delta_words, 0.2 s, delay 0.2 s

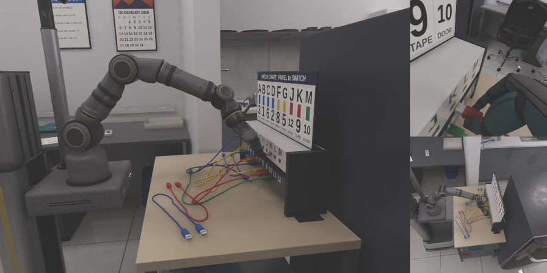R 164 250 802, 48 87 15, 10 11 -99, 3, tips 13 29 104, 13 51 105, 6 37 53. Base. Camera 394, -1 23 97, 100 3 0

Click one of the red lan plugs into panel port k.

R right 8 away 2 tipaway 1 cw 1 tipleft 1 close 3t501514495i502485494m500500500
